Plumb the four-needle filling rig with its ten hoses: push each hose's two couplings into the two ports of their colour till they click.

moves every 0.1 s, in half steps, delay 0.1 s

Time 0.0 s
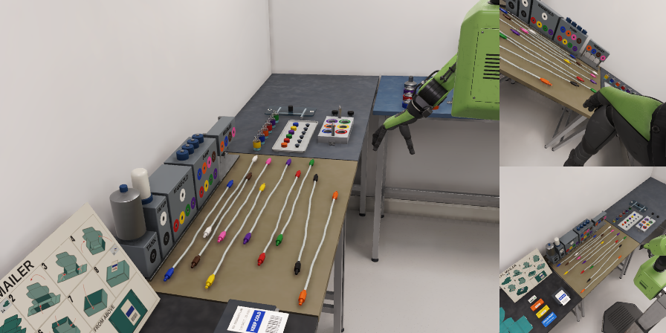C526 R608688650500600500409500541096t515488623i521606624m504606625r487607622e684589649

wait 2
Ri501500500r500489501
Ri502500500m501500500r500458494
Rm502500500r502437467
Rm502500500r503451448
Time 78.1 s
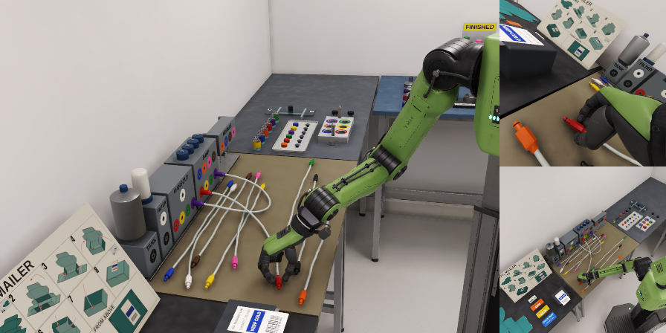C526 R507715524495600493400495499018t514530624i523563625m506563626r490540566e586666581

Rt501505500i500496500m500495500
Rt501505500i500496500m500494500
Rt501506500m500494500
Rt502503499i500499500m500499499
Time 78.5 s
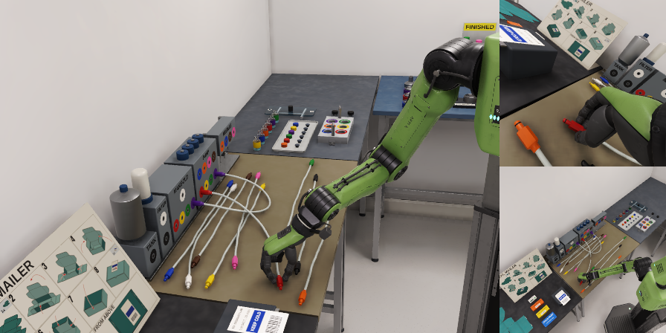C526 R507715524495600493400495499011t513532625i523559625m506557626r490540566e586666581

Rt502511497i500497499m500497498r500501499
Rt503518494i499493498m499493496r500500497
Rt504523492i498490496m499490495r500500497
Rm499489495r500500497
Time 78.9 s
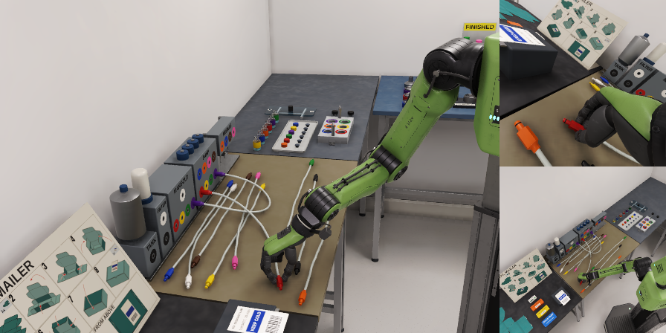C526 R507715524495600493400495499009t514534624i524559625m506556625r490540563e586666581

Rr500500497
Rm500490495r500500497
Rr500501497
R496500506
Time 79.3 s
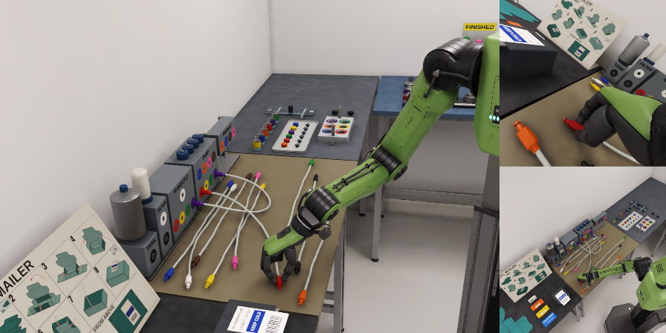C526 R507715524495600492400495499008t514534624i523558625m506556625r490540560e586666581

R496474506502502502500r500501498
R494442504504504504500
R498428502504504506500t503522492r500501498
R504434500
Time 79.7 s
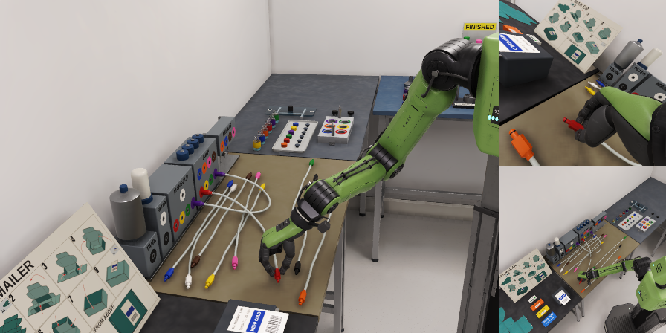C526 R506707525493600494400493501008t514534624i523558625m507556625r490542557e585665583

R504460500502502502500
hold
hold
hold
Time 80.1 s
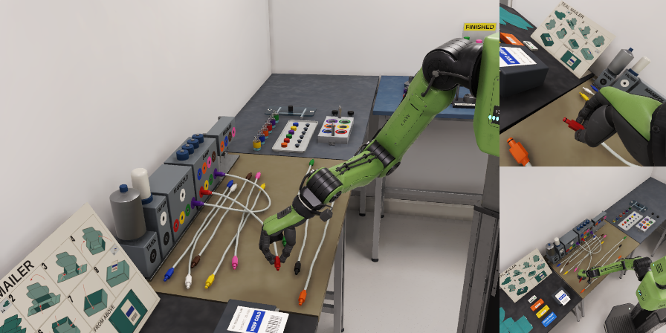C526 R506700525491600495400491502008t514534624i523558625m507556625r490542556e583663584

hold
B503500495
B510500484
B519499469
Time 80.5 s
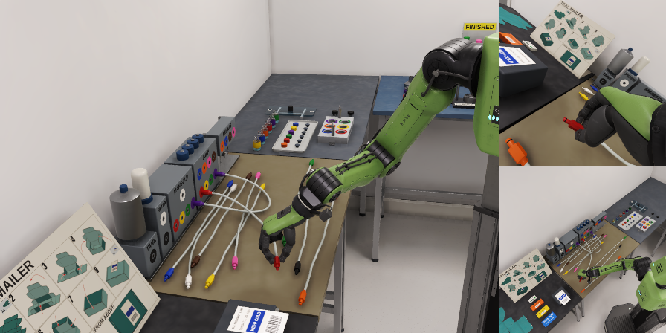C526 R506700526491600495400491503008t514534624i523558625m507556625r490542556e583663584

R498502500 B528499456
B536498445
R498502500500500500500 B542498436
R498502502 B545497429
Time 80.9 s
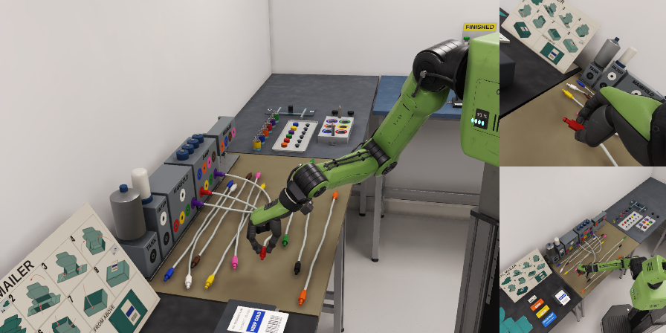C526 R497700539491600497402491517008t514534624i523558625m507556625r490542556e581663586

B547497426
B547497424
B546497428
B542497433
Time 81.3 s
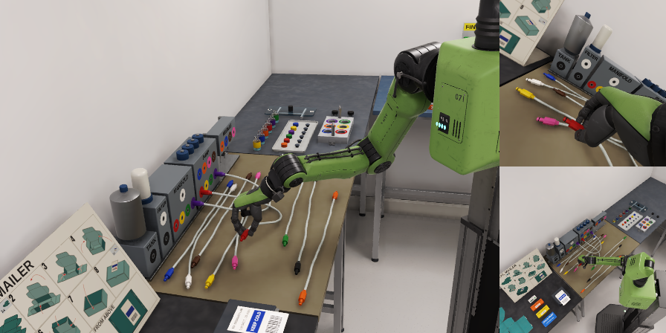C526 R486701561490600499408491538008t515534624i523559625m507556625r490542556e579663589

B537498442
R502498500 B530498454
B522499467
B513499481
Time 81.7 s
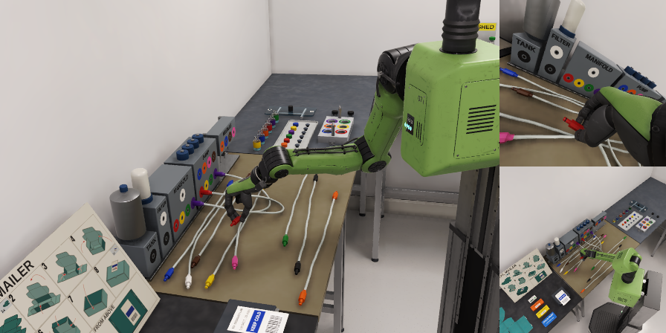C526 R481701579490600500415491552008t515534624i523559625m507556625r490542556e577663591

R502498498
hold
R502498498
R500498500
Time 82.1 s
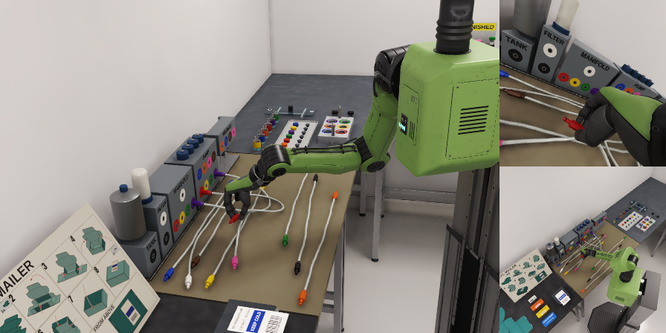C526 R481701581490600500416491554008t515534624i523559625m507556625r490542556e577663591

hold
hold
hold
hold
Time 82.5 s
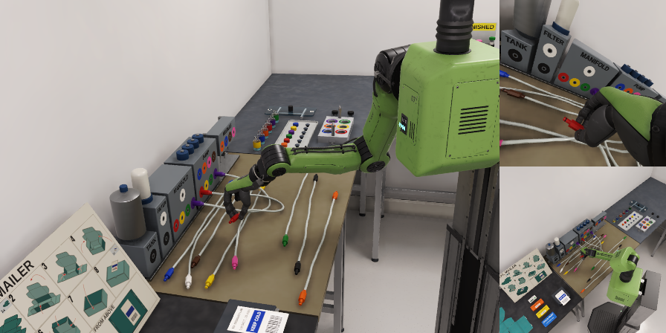C526 R481701581490600501416491554008t515534624i523559625m507556625r490542556e577663591

R490494503492520499500
R475488508484540497500
R467484508480552497500
R468484506478554497500
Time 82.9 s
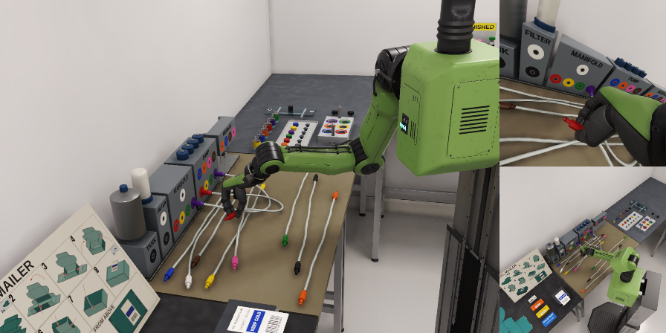C526 R478699582491599495428497569008t515534624i523559625m507556625r490542556e572664589

R470484504478556497500
R470486504478556495500
R468488500478556495500
R466490496480554495500
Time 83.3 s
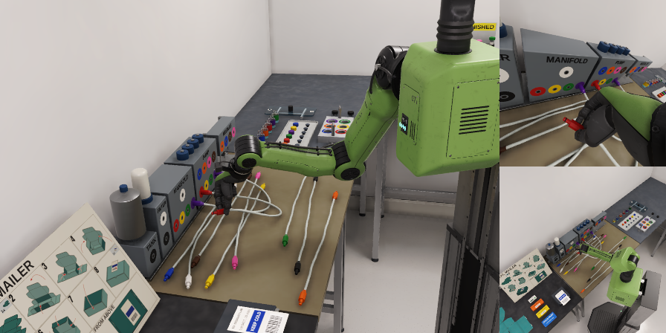C526 R471696582489598482462512592008t515534624i523559625m507556625r490542556e559664583

R464496492480554495500
R461502487480554493500
R459508479481554491500
R460512475483554491500
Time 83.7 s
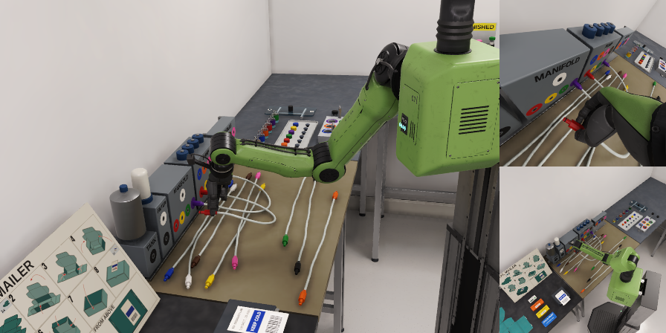C526 R463696579485595473501528596008t515534624i523559625m507556625r490542556e544661575

R466512474485546491500
R476508476490534493500
R489502487494518496500
hold
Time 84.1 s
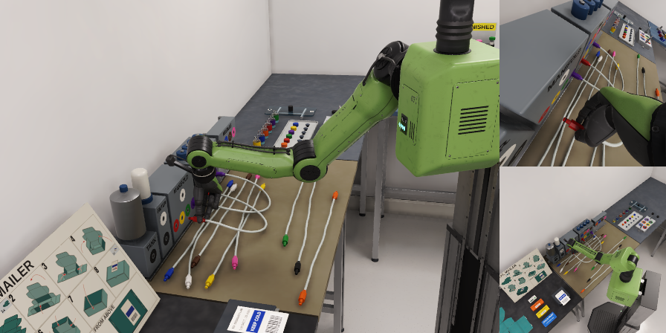C526 R456698573481593469532536588008t515534624i523559625m507556625r490542556e531655567

hold
hold
R484522505500492504500
R469540508498486506500
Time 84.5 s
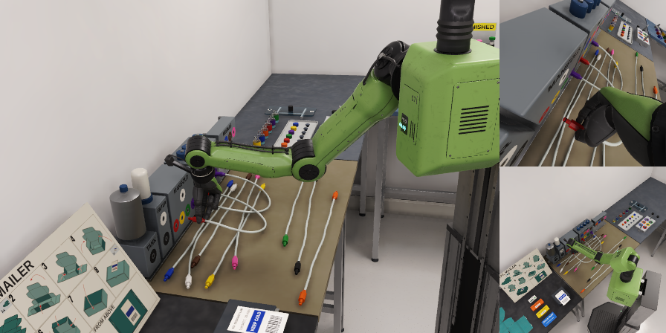C526 R455698573481593468532536588008t515534624i523558625m507556625r490542556e530655566

R463534510498488504500
R461518509498494504500
R467506510
R478500506498498502500
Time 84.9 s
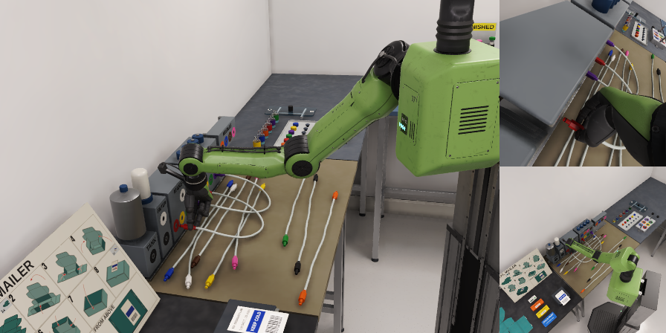C526 R448704575481592465524539589008t515534624i523559625m507556625r490542556e526651565

R488498505
R498500502500500500500
R500498502
hold
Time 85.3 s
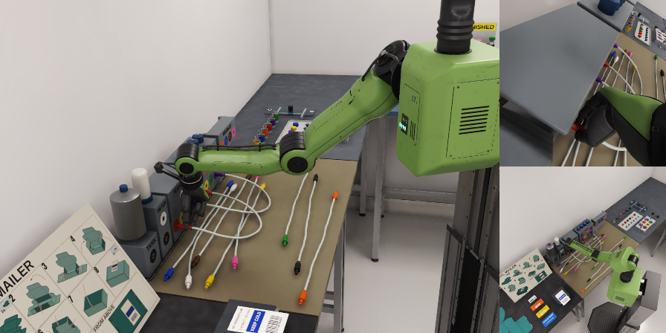C526 R446704576481592465524539589008t514534624i523558625m507556625r490542556e523648565

hold
hold
R490496501498506500500
R482494503498510500500
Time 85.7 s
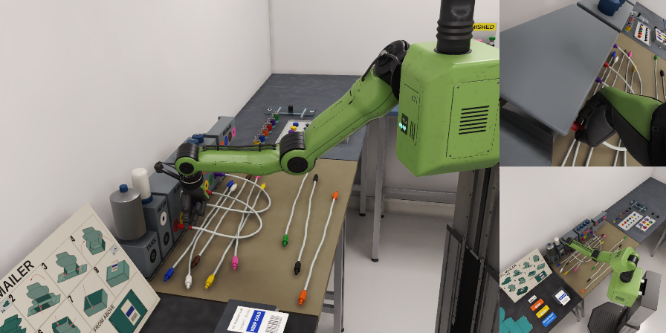C526 R446704576481592465524539589008t514534624i523558625m507556625r490542556e523648565

R484494503498508500500
R488496501
hold
hold
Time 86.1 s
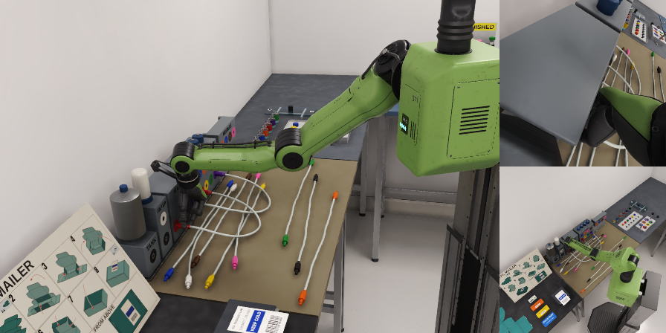C526 R444704576480591464529540587008t513534624i523558625m507556625r490542556e520645564

R484494501500498504500t505527489i498487496m499487494r500501500
R472492500498498506500t507542477i497479491m498480488r500500501
R464488502497500508500t510550467i495474487m497475484
R458486501497500510500t510550466i493474486m497474483r499500500
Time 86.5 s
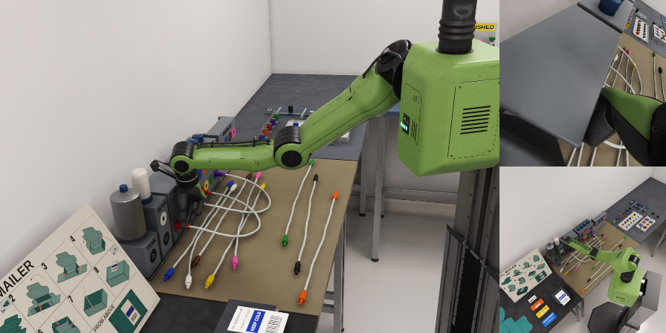C526 R443704577480591464528541587007t512535624i527558625m506556625r490543557e519644564

R460486499t511550466m498473483r500501499
Rt511550466i493472486
R468486498
hold
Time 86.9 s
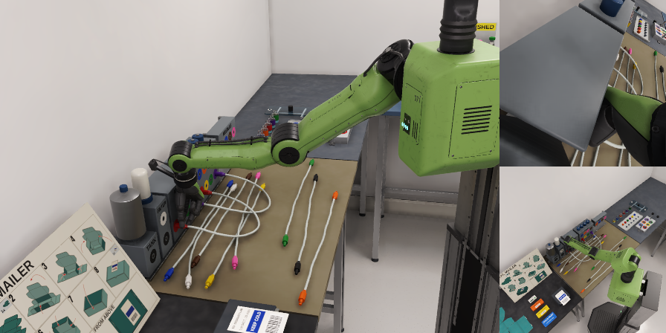C526 R442704577479591463529542586006t511537623i524559626m505557626r490543556e517642564

R470488500t512549467
R478492501500498504500t509539479i497479490m500480488r500499502
R488494501502498502500t505512496i499495497m500497496r500497506
R494498502502498500500t504492500i500506499m501509499r500499507
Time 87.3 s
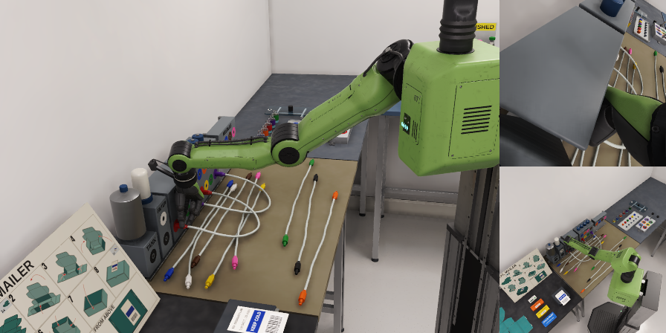C526 R442704577480591463529541586007t512537624i526559626m505557626r490543557e517642564

R502500502t503489501i498508500m501510500r500499506
R504500504502500500500t503487501i499507500m501509500r500499505
R506502502500500498500t501494501i499503500m501504500
R504500502t500499500m501501500
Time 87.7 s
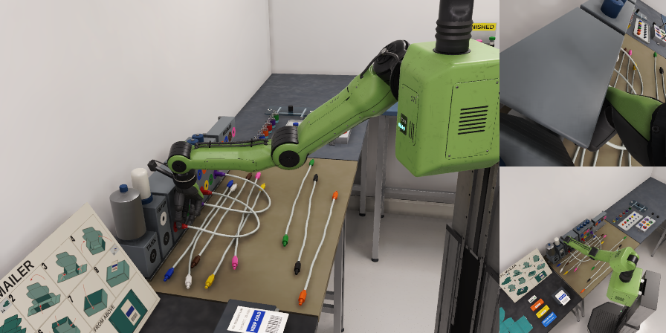C526 R442704577480591464528540587028t515526624i524568625m506568625r490540565e519644564

R502498502i500499500m500499500
R505480508502500500500
R515460515504500498500m500499500
R535446520508498499500
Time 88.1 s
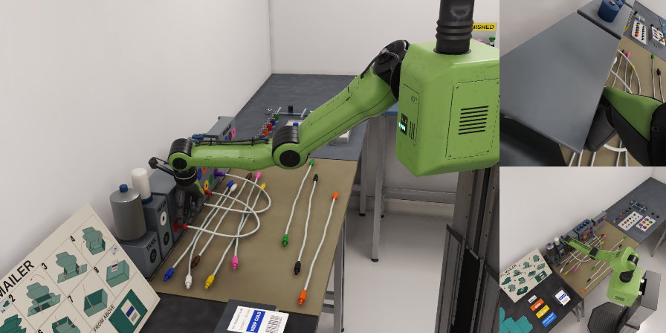C526 R443701578480592465529539587027t515526624i524567625m506568625r490540566e519644565

R554442526512494499500
R571458547520482503500
R578478565528468506500
R578492567532458506500
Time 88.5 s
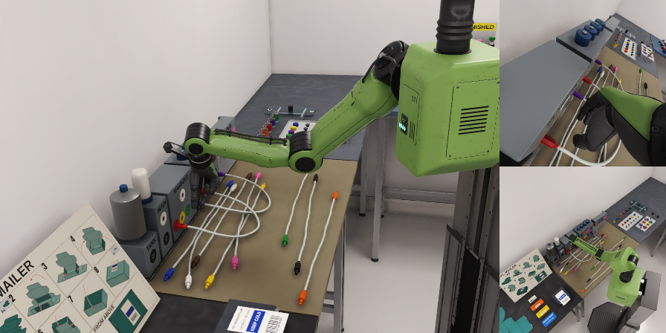C526 R455691587482595475520529594026t515526624i524567625m506567625r490540566e529651573

R570498557530454504500
R561506540528452502500
R552512528526450500500
R545520519524448500500
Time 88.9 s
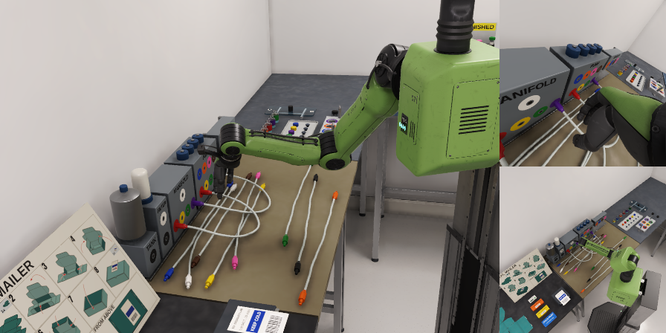C526 R469691599485598491486507599026t515526624i524567625m506567625r490540566e550658588

R541528515522448498500
R539534511520448497500
R536536504518448497500
R530530498514458497500
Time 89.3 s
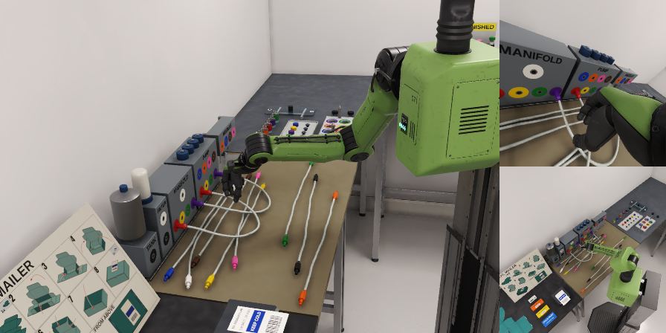C526 R478697602488599502450492586026t515526624i524567625m506567625r490540566e567658598

R522520496510470497500
R512510495504484498500
hold
hold
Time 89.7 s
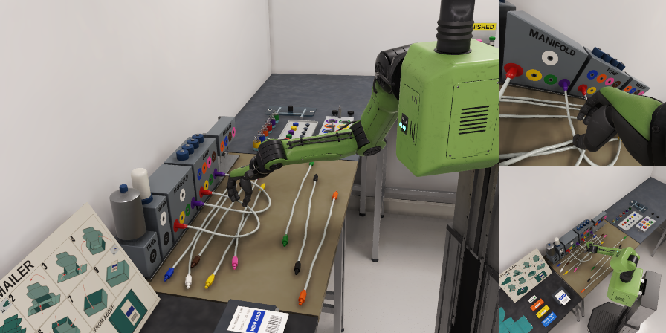C526 R482701602489599506434488574026t515526624i524567625m506567625r490540566e576656602

hold
B499500504
B496500514
R500500500 B493500528
R500500498 B489500541
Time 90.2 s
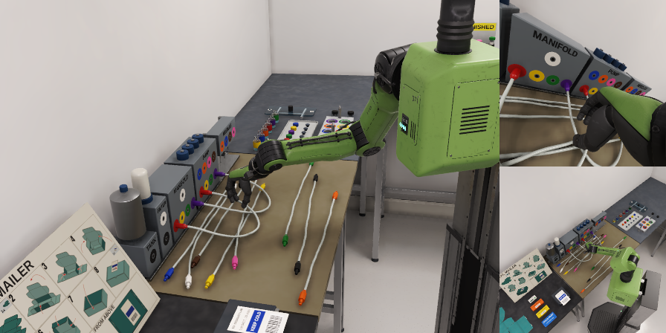C526 R481701599489599505433488573026t515526624i524567625m506567625r490540566e575656602

B486499552
R500498498 B484499561
B483499566
B482499570
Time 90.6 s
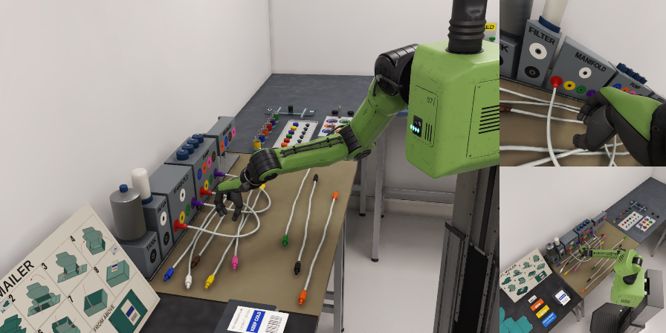C526 R474701579488599503422489562026t515526624i524567625m506567625r490540566e566656596

B482499571
R500500498 B483499568
B485499561
R500500500 B488499552
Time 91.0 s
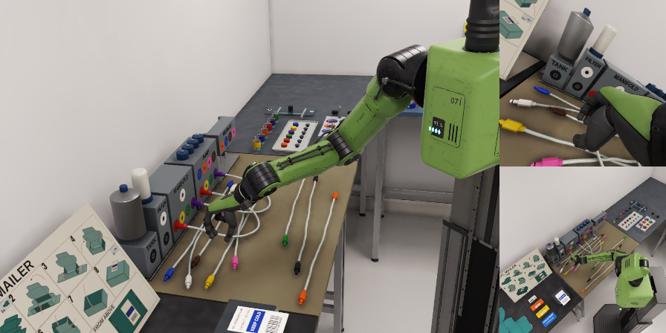C526 R469701552488599501411489544026t515526624i524567625m506567625r490540566e556656588

B491499541
B494500528
R500500502 B498500513
hold
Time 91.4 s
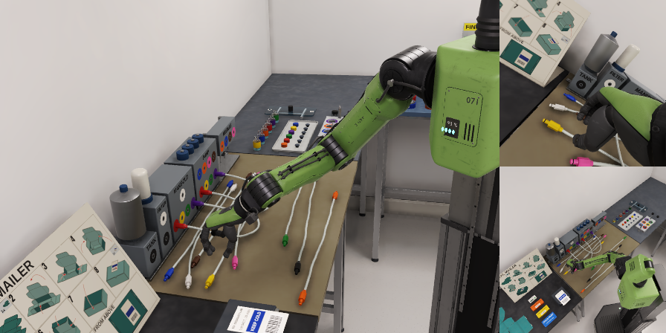C526 R470701535488599499406489533026t515526624i524567625m506567625r490540566e551656582

hold
hold
hold
hold
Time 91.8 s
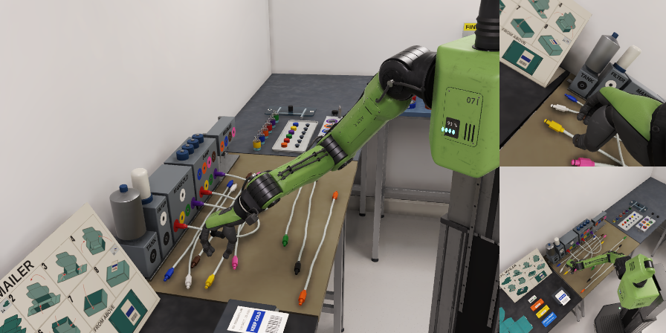C526 R469701535488599499406488532026t515526624i524567625m506567625r490540566e551656582

hold
hold
hold
R487522487498498498500t500503500i500499500m500499500
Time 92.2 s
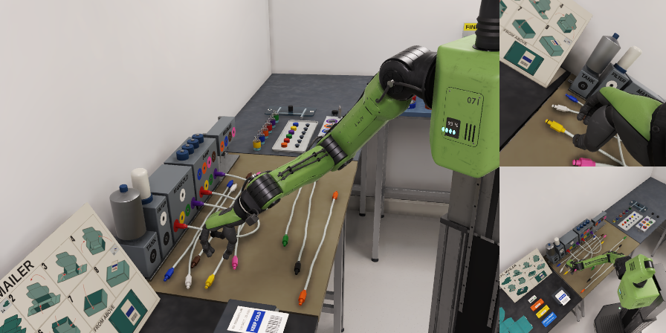C526 R469701535488599499406488532026t515526624i524567625m506567625r490540566e550656581

R476544476496496494500t501510498i499495499m500496499r500500498
R474552472494494494500t500505499i500498499m500498499r500500499
R480546477496494496500t500498500i500501500m500500501r500500501
R489540487496496498500t499495501m500502501r500500501
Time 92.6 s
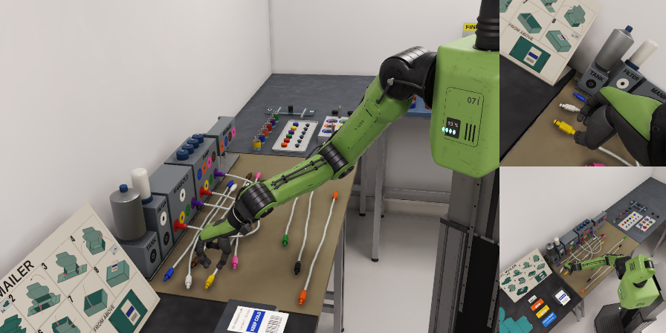C526 R466708530491600497405492530017t516533623i523564625m506565624r490540565e550660574

R494534496496498498500
R498520500
R500506500
hold
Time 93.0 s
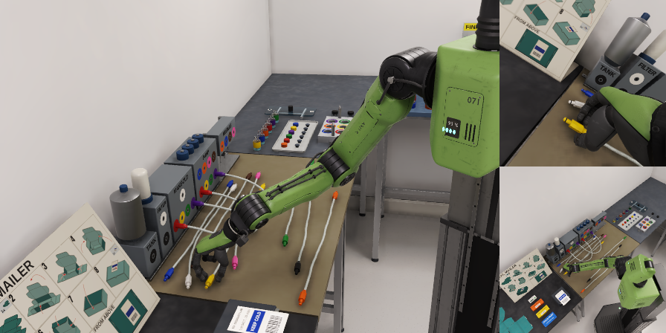C526 R464715528493600494404495528023t514528624i524566625m506567625r490540566e550662570

Rt501502501i500497500m500496500
Rt501503501i500496500m500495500
Rt501504501i500496500m500495500
Rt502504500i500496500m500495500
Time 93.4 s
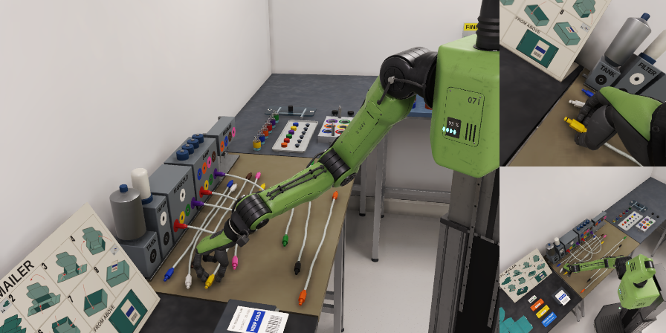C526 R464715528493600494404495528018t513530624i524564625m506563625r490540566e550662570

Rt502505500i500496500m500495500
Rt502506500i500496500m500495500
Rt501501500i500496500m500499500
Rt502506498i500498499m500497498
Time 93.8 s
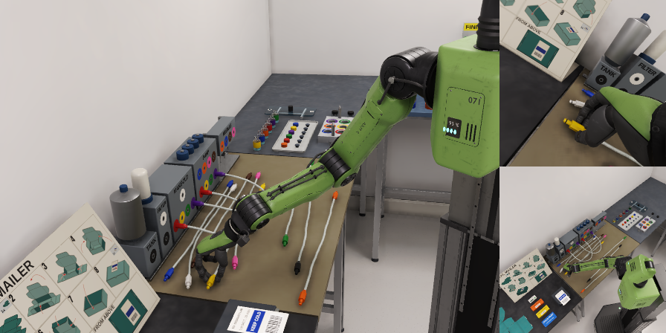C526 R464715528493600494404495528012t514533625i524560625m506559626r490540566e550662570

Rt503516495i499494498m499493496r500501498
Rt504525490i498491496m499489494r500500497
Rt504526490i498489496m499489495r500500497
Rm500488495r500500497
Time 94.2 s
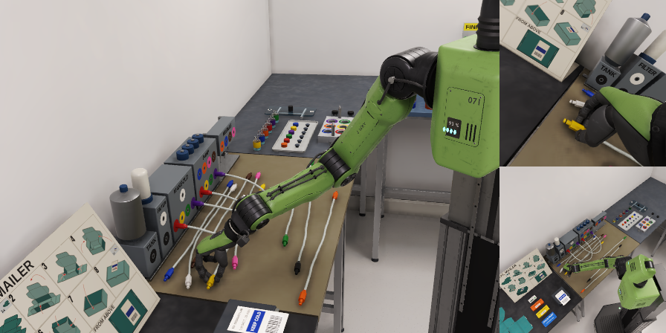C526 R464715528493600494404495528008t514535624i524559625m506557625r490541564e550662570

Rr500500497
Rr500500497
Rt503525490r500500497
R498498504
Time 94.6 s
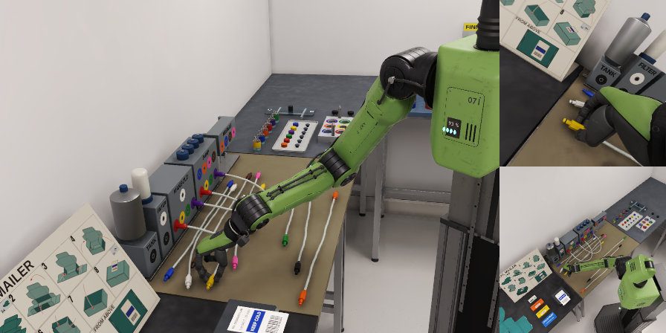C526 R464715528493600494404495528008t515535624i524559625m507557625r490540560e550662570

R494472498502502502500r500501497
R489438487502502506500t503522492i498490497m498490495
R488408469497502510500t502518494i498492497m498491496
R487394453491504511500r500501499
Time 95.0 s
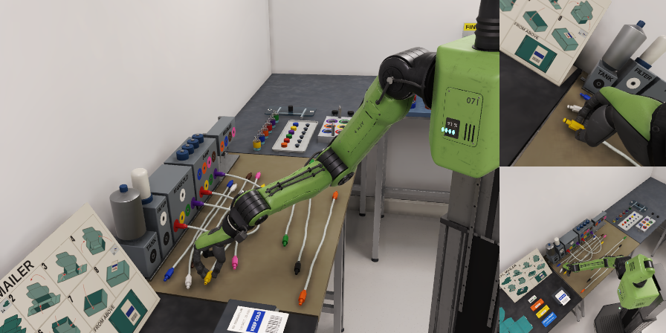C526 R463709527491599495404493529008t515535624i524559625m507557625r490541557e549661571

R484390441487504513500
R484394437485502513500r500502499
R486396435483500513500t503520493i498491497m500490496
R488394435483500513500t503523492i498489497m500489495
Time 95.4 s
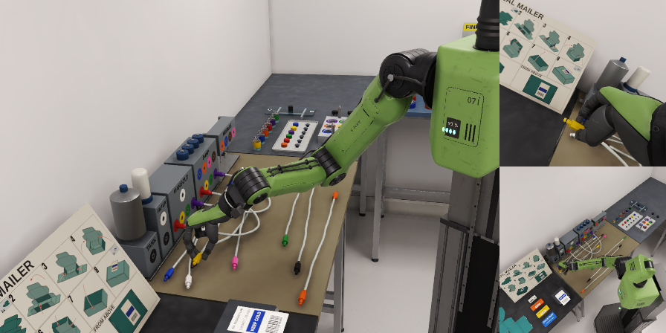C526 R460686515482597487406487532008t514535624i524559625m506557625r490543556e543660566

R492394437481500511500t503525490i498488496m500488494
R496392440481500513500t504526489i498487495m499487493
R500390446479500513500
R503388450479500513500
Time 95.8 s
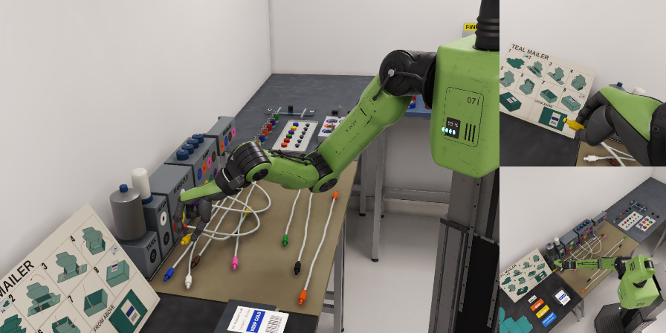C526 R457663502473593474408483534008t514535624i524559625m506557626r490544555e536658557

R509388455479500513500
R513386457479498513500
R519384461479498515500
R524384466479498515500
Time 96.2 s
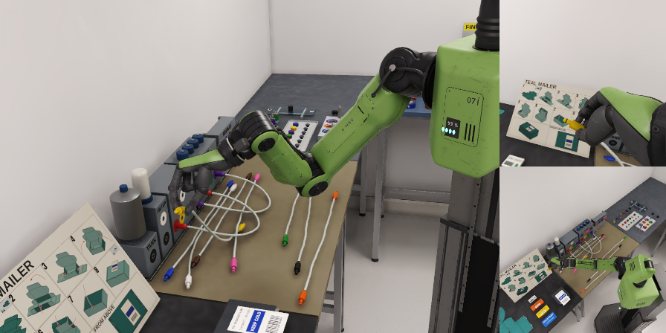C526 R459639491465585460409479537008t514535624i524559625m505557625r490544555e529655546

R530384472479498515500
R534384476479498515500
R537388480479496515500
R539396485479496513500
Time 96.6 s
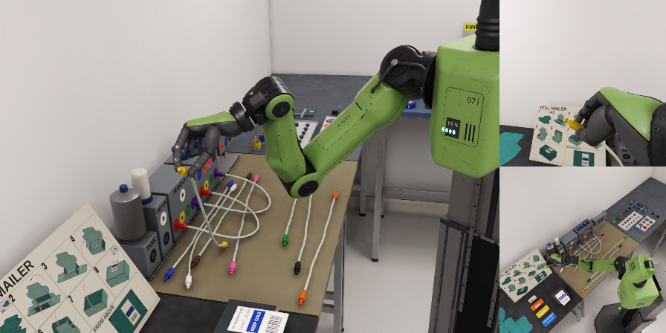C526 R464614485457573447411476539008t514535624i524559625m505557625r490544555e522649536

R535418490483498511500
R524446496487498507500
R512474499
hold
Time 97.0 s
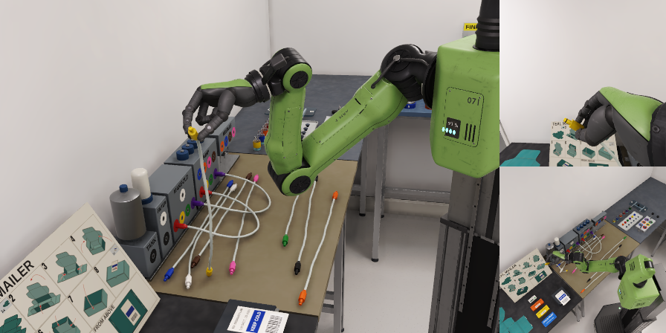C526 R471596482453562438412474540008t514535624i524559625m505557625r490544555e517643528

hold
hold
R500500498500500502500
hold
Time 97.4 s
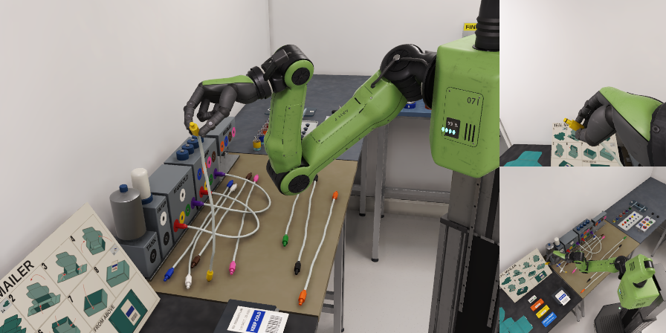C526 R471595482453562437412474540008t514535624i524559625m505557625r490544555e517642527

B502500495
B506500482
R500500502 B512500466
B517499451
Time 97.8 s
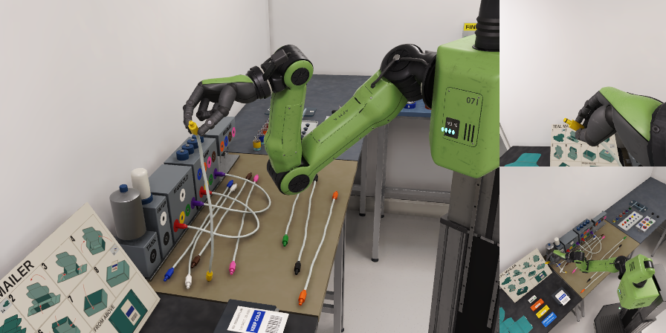C526 R470594485451561438413473542008t514535624i524559625m505557625r490544555e516642529

R496502502 B521499441
B523499434
B525498430
B525498429
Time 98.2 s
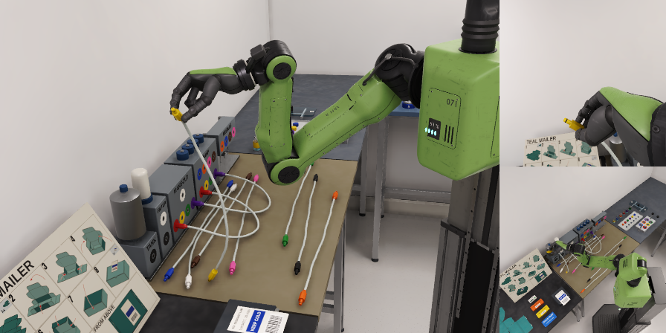C526 R460595506441561447422473556008t514535624i524559625m505557625r490544555e513642542

B523499434
B520499443
B516499452
B512499465
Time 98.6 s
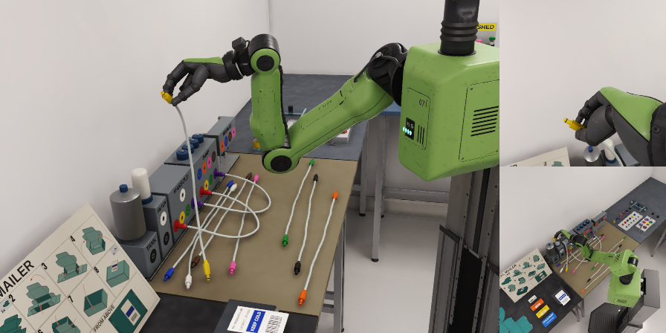C526 R453595533432561460434473570008t514535624i524559625m505557625r490544555e512642558

B506500482
R502498498 B502500496
R502498496 B499500502
hold
